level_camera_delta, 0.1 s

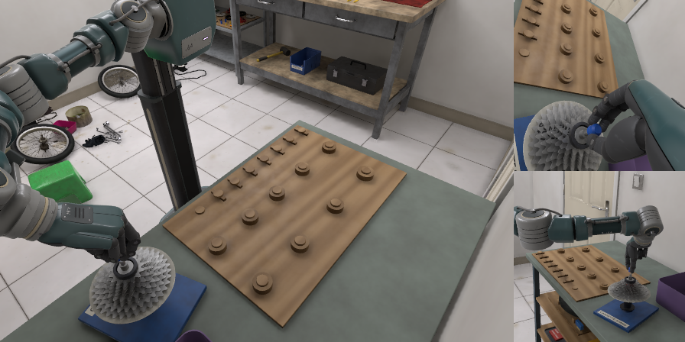R -253 468 322, 1 100 0, 93 -1 36, 8, tips 15 35 124, 24 59 125, 6 58 125, -10 42 56, -22 42 51. Base. Camera 653, -2 67 74, 100 4 0

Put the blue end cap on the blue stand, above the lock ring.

R500502500500500500492t501513496i499494498m500493497r500500500l501499501 B500500500
